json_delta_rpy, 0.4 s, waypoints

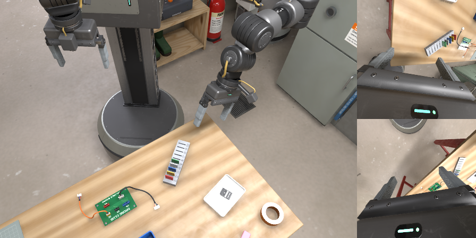R 457 8 273, 0 0 -100, 0 100 0, 110. L 493 367 85, 36 -27 -89, 52 -73 43, 110. Camera 985 288 790, -57 -3 -82, -5 100 0

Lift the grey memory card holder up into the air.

{"right": {"position": {"x": -0.2, "y": -0.2, "z": 0.6}, "rotation": {"roll": 0.1, "pitch": 0.0, "yaw": 0.0}}, "left": {"position": {"x": 28.0, "y": -55.5, "z": 21.1}, "rotation": {"roll": 18.1, "pitch": -7.5, "yaw": -28.0}}}
